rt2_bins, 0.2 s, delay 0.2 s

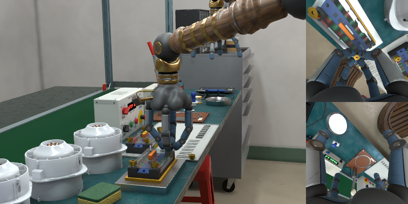R 621 -348 275, 0 0 -100, 0 100 0, 195, tips 0 -110 179, 109 0 179, 0 109 179, -109 0 179. L 611 490 77, 0 0 -100, 99 13 0, 18, tips 0 19 179, 19 2 179, 3 -19 179, -18 -2 179. Base. Camera 272 1627 426, 32 -93 -18, -95 -32 -3

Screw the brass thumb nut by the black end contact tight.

0 128 128 128 128 128 128 0 128 128 128 128 128 128 128 128 128 128 128 128 128 128 128 128 128 199 216 128 132 127 131 128 128 126 125 129 124 128 128 128 128 128
